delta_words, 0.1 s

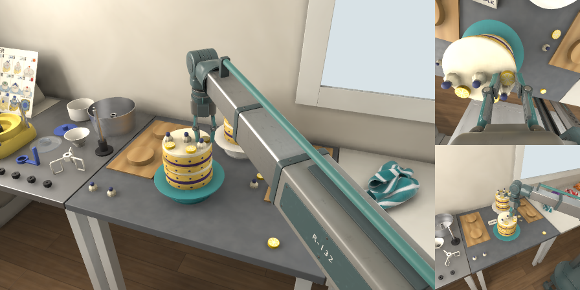R -43 533 843, 0 100 0, 100 0 -3, 30. Base. Camera 1523, -1 56 83, 100 1 0

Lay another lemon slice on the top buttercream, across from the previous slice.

R right 0 open 11 B500500500
